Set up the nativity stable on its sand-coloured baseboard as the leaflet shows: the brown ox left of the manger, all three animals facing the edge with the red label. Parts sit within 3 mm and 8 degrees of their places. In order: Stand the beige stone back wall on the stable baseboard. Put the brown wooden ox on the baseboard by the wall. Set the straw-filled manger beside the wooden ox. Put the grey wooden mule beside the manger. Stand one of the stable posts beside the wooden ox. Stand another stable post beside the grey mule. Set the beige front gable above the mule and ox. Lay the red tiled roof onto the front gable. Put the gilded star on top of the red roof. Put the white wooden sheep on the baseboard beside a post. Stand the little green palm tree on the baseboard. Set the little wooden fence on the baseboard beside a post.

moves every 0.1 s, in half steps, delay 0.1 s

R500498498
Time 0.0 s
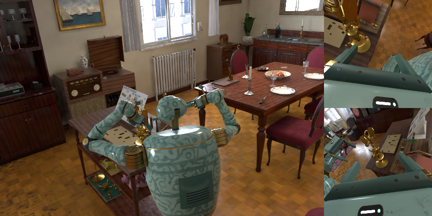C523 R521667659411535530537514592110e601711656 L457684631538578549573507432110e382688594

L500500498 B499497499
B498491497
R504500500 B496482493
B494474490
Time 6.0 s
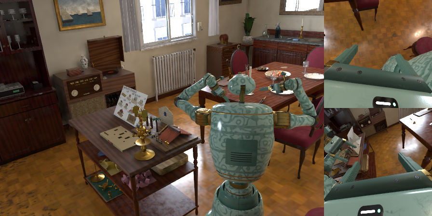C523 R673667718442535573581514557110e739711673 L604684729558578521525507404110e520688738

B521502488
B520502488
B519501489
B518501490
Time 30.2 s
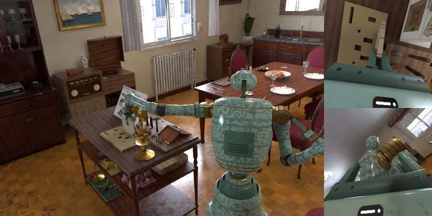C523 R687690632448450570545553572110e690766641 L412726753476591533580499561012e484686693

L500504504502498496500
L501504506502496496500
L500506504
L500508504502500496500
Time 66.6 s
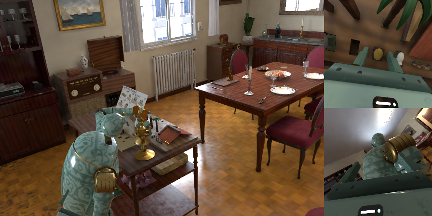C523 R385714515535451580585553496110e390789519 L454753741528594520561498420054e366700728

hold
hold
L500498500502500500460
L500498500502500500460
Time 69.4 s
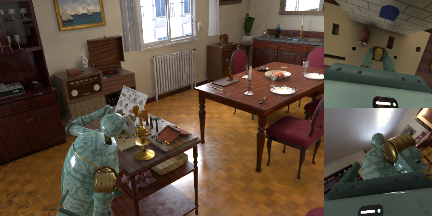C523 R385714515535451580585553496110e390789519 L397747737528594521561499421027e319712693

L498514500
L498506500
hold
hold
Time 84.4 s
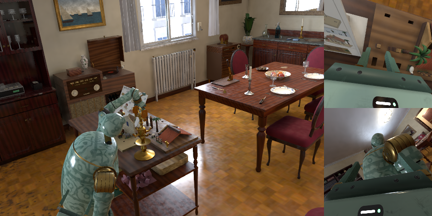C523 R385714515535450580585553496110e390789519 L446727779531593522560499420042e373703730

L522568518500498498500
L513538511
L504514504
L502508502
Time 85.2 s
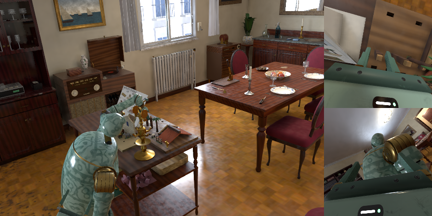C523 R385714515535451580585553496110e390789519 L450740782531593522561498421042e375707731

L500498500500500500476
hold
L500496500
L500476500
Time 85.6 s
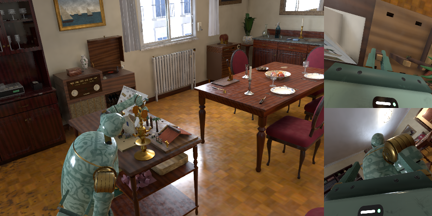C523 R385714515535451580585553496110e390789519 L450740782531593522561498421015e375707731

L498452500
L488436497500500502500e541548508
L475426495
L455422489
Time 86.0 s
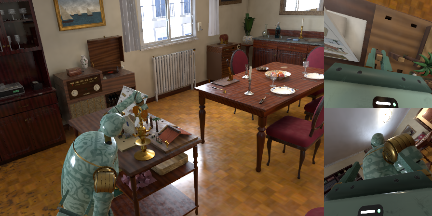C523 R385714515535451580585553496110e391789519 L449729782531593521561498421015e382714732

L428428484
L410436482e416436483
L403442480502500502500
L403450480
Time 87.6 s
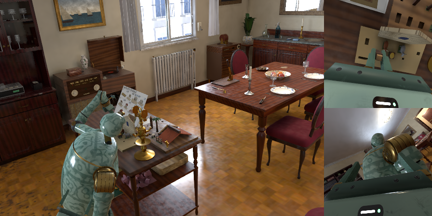C523 R385714515535451580585553496110e390789519 L385722755530592524561500421015e325715703

L497552488498502500500
L498530496
L498514500
L500506500
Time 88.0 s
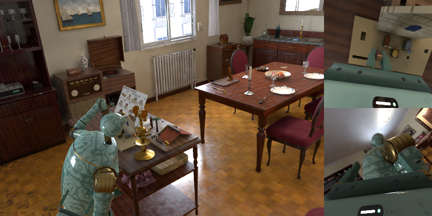C523 R385714515535451580585553496110e390789519 L383735752530593522561499421015e323724698

hold
hold
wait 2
L498502500
L498504498
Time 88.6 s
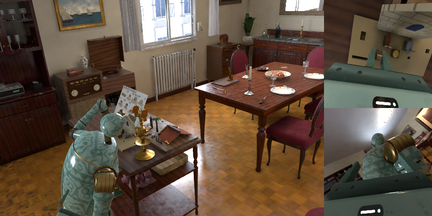C523 R385714515535451580585553496110e390789519 L383735752530593522561499421015e323725698

L498508498500498498500
L500510500
L500510500500500500500
L500510500
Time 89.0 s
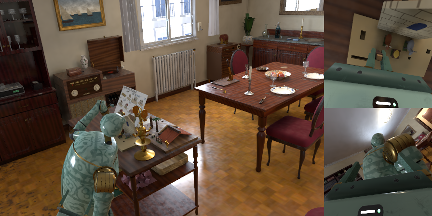C523 R385714515535451580585553496110e390789519 L383738752531592523561499421015e322726697

L500510500
L500510500
L498510498
L498510498
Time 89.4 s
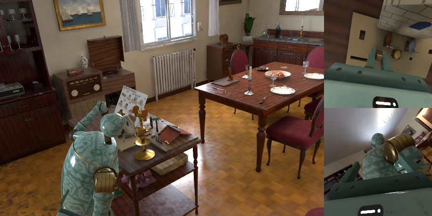C523 R385714515535451580585553496110e390789519 L383740752531592523561499421015e322727697

L500504500
hold
Le502508502
hold
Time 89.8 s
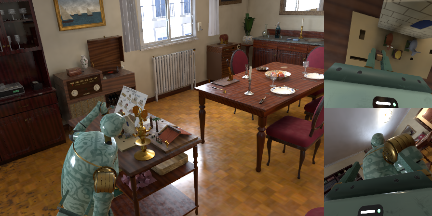C523 R385714515535450580585553496110e390789519 L383740751531592523561499421015e322728696

hold
L500500500
hold
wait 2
L500500500500500500514
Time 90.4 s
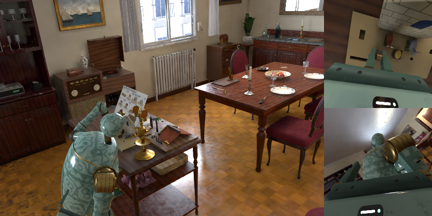C523 R385714515535450580585553496110e390789519 L383740751531592523561499421015e322729697

hold
hold
hold
L498492498
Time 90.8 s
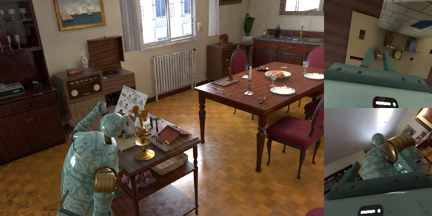C523 R385714515535451580585553496110e390789519 L383741751531592523561499421029e322729697

L493468495
L491442493
L504422496496500504500
L522416502493500509513e525420542
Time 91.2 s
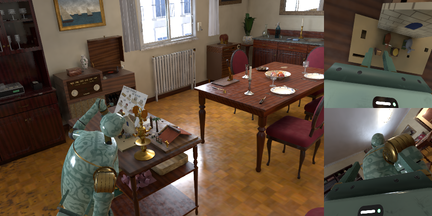C523 R385714515535450580585553496110e390789519 L382729750530593522561499421029e322719699

L548428513488500515500e549416561
L569442521486500520500e570410569
L581454522484500520500e581410564
L585462521484500520500e590412553
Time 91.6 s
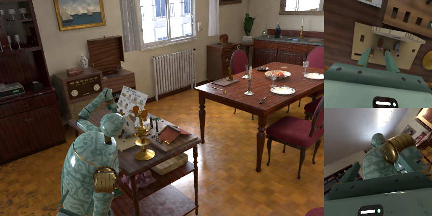C523 R385714515535450580585553496110e390789519 L394716753519597513561499421042e332705709

L589472523488502517500
L595484522491502513500
L597494520e588472537
L599502520502500498500
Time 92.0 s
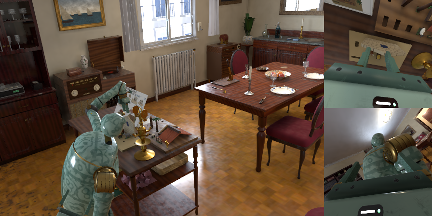C523 R385714515535450580585553496110e390789519 L414711758507600503560498420042e353689720

L601508521507500491500
L603514521509500489500
L603516521510500485500
L601520521512500483500
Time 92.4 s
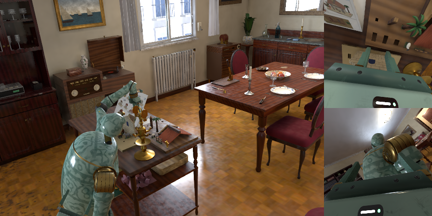C523 R385714515535450580585553496110e390789519 L436713762512599507560498420042e370689726

L597530522512500485500
L585540519511500487500
L554544512
L523540506
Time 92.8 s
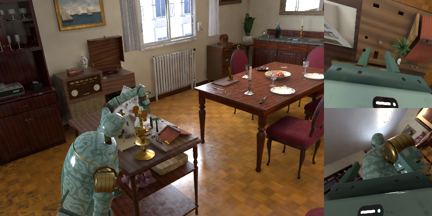C523 R385714515535451580585553496110e390789519 L455721766520597514560499420042e381691729

L506526501
L500512500
L498504500
hold
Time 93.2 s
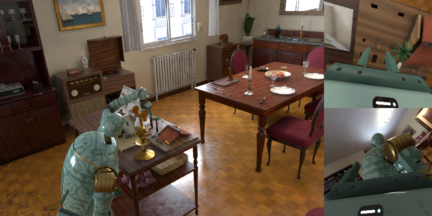C523 R385714515535451580585553496110e390789519 L456726766521597514560498420042e382695730

hold
L500498500
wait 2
L509540507
L517576512500500498500
L515572512
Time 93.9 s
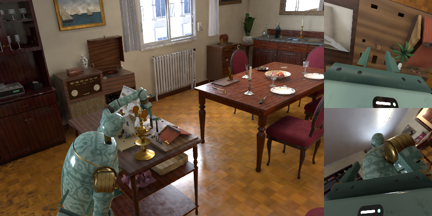C523 R385714515535450580585553496110e390789519 L458732767522597514560498420042e382698731

L509542507
L504518502
L500508500
L500502500
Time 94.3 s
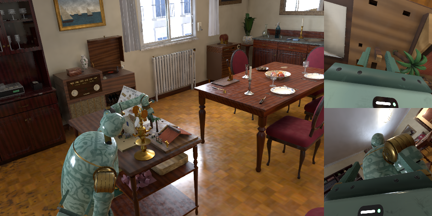C523 R385714515535451580585553496110e390789519 L460740769522596514560498420042e383700731

hold
hold
L498498500502500500460
L498498500502500500460
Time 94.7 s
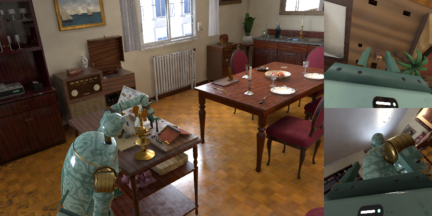C523 R385714515535451580585553496110e390789519 L460740769522596514560498420042e383701731

L500500500500500500460
hold
L500496500
L498476500
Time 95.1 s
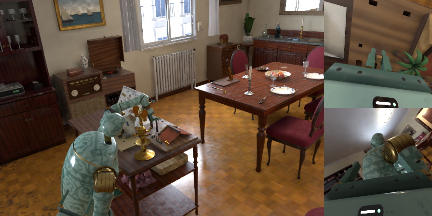C523 R385714515535450580585553496110e390789519 L460740769522596515560498420015e383700731

L498452498
L495434490e505470493
L488424481498498502500e505464491
L476424460493498509500e497462488
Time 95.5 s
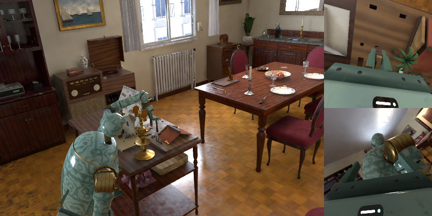C523 R385714515535451580585553496110e390789519 L459729768522596515560498420015e383694730

L463428440489500513500e488456485
L454434428488500515500e482458484
L450442423486500518500e480458482
L449448421486500518500
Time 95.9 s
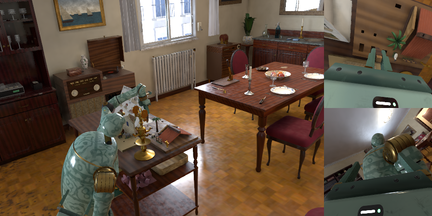C523 R385714515535451580585553496110e390789519 L451714755514599508561498421015e380686727

L447452419486500516500
L441460418487500511500
L435470420491500509500
L430490427496500502500e432500483
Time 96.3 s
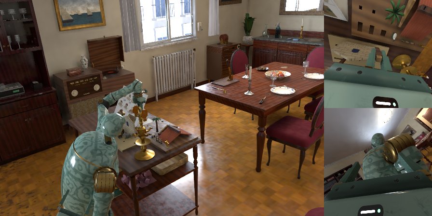C523 R385714515535451580585553496110e390789519 L440706739505600500561497421015e374681723

L425512436502500498500e415516481
L426532452507500493500e410536482
L430546463511500489500
L435558471513500487500
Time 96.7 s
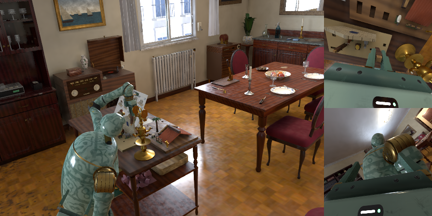C523 R385714515535451580585553496110e390789519 L423709725509600504561498421015e351689719

L435566475514500484500
L442576480513500487500
L450582483509500489500
L469572489505502493500
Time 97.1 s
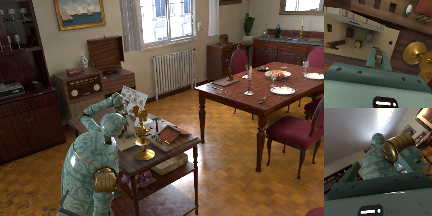C523 R385714515535451580585553496110e390789519 L410725720520597514561499421015e332705709

L485552494e474538479
L494532499
L498516500
L500506500
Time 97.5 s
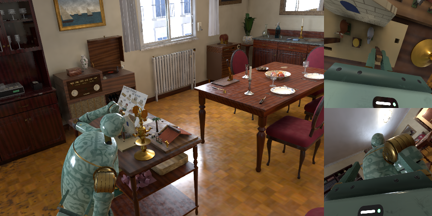C523 R385714515535451580585553496110e390789519 L407735719522596515560499420015e328710706

hold
hold
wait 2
L498500500
L498504498500498500500
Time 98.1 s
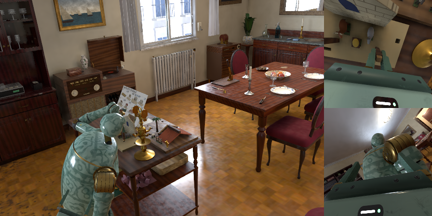C523 R385714515535451580585553496110e390789519 L407736719522596516560499420015e328710706

L498508498
L500510500
L500510500
L500510500
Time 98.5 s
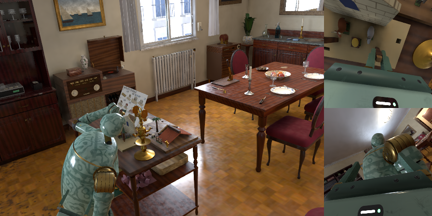C523 R385714515535451580585553496110e390789519 L407738719521596516561499421015e328711706

L498510500
L498510500
L500510498
L500508498
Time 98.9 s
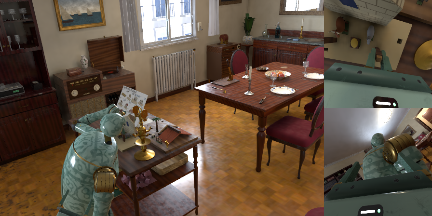C523 R385714515535451580585553496110e390789519 L407740719522596516561499421015e327712705

L498504500
hold
hold
L500500500500500500500
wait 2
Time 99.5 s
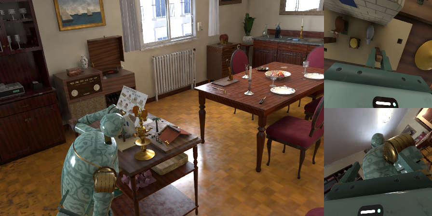C523 R385714515535450580585553496110e390789519 L407741719522596516561499421015e327712705

hold
L500500500500500500514
hold
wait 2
L498496500
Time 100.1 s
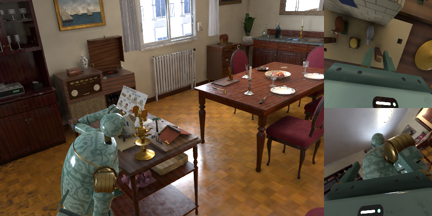C523 R385714515535450580585553496110e390789519 L407741719522596516561499421029e327712705

L494474497
L493446493498500502500
L508430497496500504500
L531426507493500509494
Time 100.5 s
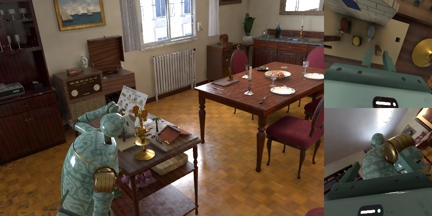C523 R385714515535450580585553496110e390789519 L406733718521597515561499421029e327709705

L558444516490500515500e586442567
L579466524488500517500e611454575
L590482529486500520500
L589490527486500520500e625480559
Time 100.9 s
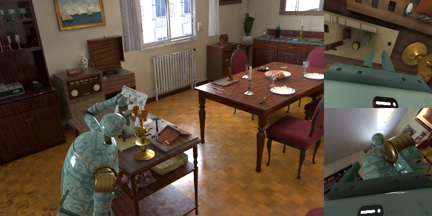C523 R385714515535450580585553496110e390789519 L420722722510599507561500421023e345697718

L579498524488500515500e609494543
L565502521491500511500
L556502518493500509500e563474509
L561500522495500507500e560452498
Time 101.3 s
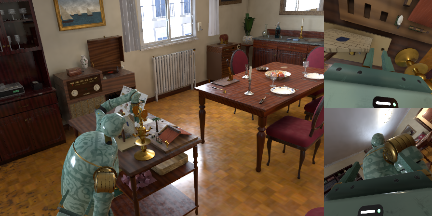C523 R385714515535451580585553496110e390789519 L436721727498600498561499421023e368693727

L571500527494500505500e569440489
L584502529496500502500e581450487
L592502530502500498500
L596504534503500494500
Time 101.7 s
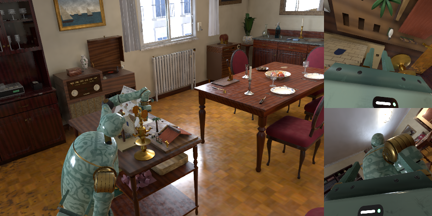C523 R385714515535450580585553496110e390789519 L452721733494600494561499421023e383682725

L598506536507500489500
L600510536509500487500
L598512536510500485500
L596520536510500485500
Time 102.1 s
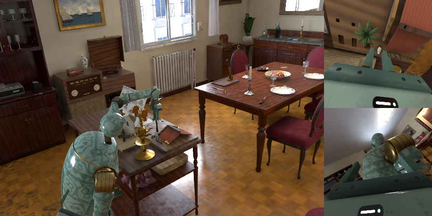C523 R385714515535451580585553496110e390789519 L476723741501600499561499421023e407677720

L590532535509500487500
L574544530507500491500
L542546518
L515538508
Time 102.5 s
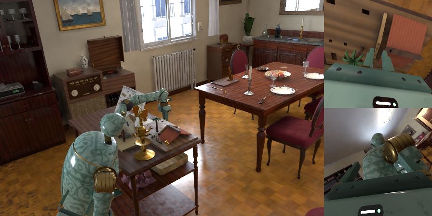C523 R385714515535451580585553496110e390789519 L491730746506600503561499421023e420681717

L502522504e495518511
L500512500
hold
hold
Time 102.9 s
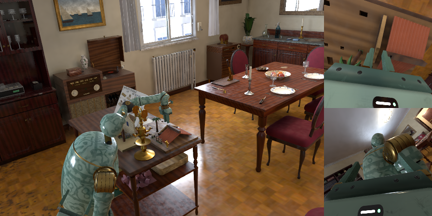C523 R385714515535451580585553496110e390789519 L492735747507600504561498421023e421685718

hold
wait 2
L500532502500502500500
L502562504500502498500
L504558504500502498500
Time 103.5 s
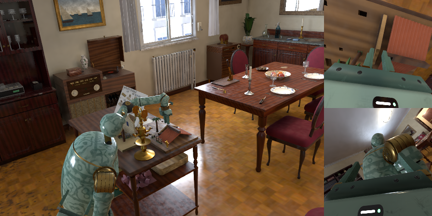C523 R385714515535451580585553496110e390789519 L492742747508600503560498420023e421688719

L502536502
L500516500
L500508500
hold
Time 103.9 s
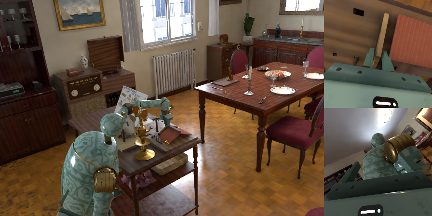C523 R385714515535451580585553496110e390789519 L493747748508600504560498420023e421690720

hold
L498498500500500500477
hold
hold
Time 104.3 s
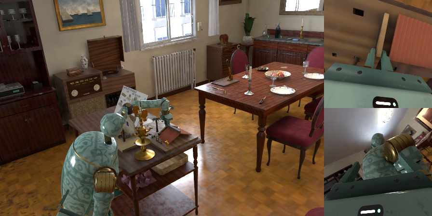C523 R385714515535451580585553496110e390789519 L493747748508600504560498420012e421690720

hold
L500494498
L496470496500502500500
L489442493502508500500
L474420481502514500500
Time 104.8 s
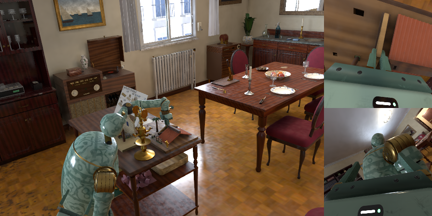C523 R385714515535451580585553496110e390789519 L492743747508600504559498419011e419687720

L458412468500518498500
L443416460498522498500e431468511
L437424456498528498500
L436438465498534500500
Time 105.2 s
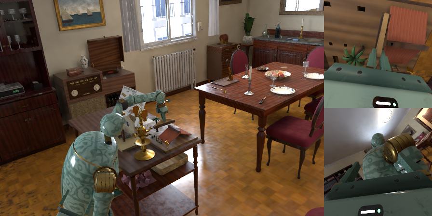C523 R385714515535450580585553496110e390789519 L484727741511599503548498412011e409681721

L433450475498538502500
L430458485498538504500
L426462490498538504500
L423466492500538504500
